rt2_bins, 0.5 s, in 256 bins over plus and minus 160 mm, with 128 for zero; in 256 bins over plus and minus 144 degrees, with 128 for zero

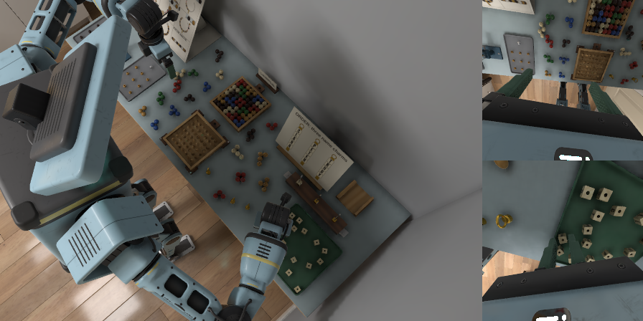R 380 -398 43, -1 -1 -100, 64 -77 0, 23. L 382 193 292, 0 0 -100, 0 -100 0, 110. Base. Camera 215 -527 1310, 17 29 -94, 82 -57 -3

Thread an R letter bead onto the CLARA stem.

0 125 127 114 128 128 129 202 128 128 128 128 128 128 0 128 128 128
